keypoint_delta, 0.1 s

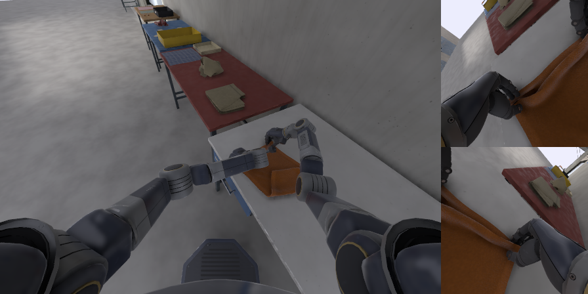R 288 665 547, 0 100 0, -64 0 76, 13, tips 15 29 124, 21 56 126, 4 58 125, -12 57 122, -27 60 110. L 105 665 419, 0 100 0, 44 1 -90, 15, tips 15 -28 125, 22 -58 126, 4 -58 125, -12 -54 122, -28 -62 110. Base. Head 0 52. Camera 1482, 0 78 62, 100 0 0

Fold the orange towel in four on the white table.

R501503500491500509508500489t500506500i500493499m500495500r500495500l500494500 L499503500493501512506501485t500492499i499506500m500505500r500506500l500506500 B500500500 E499500
